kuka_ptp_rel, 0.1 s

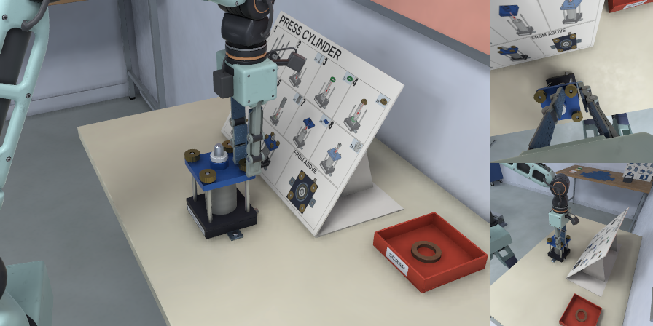R joints -24 22 12 95 -5 64 22, 437 273 941, 0 0 -100, 27 -96 0, 34. Torso joints 246. Base. Camera 256 -566 1474, 17 83 -54, 98 -21 -1

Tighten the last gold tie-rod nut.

PTP_REL {A1 1.60, A2 0.27, A3 2.23, A4 -0.08, A5 -1.13, A6 0.15, A7 -12.03}
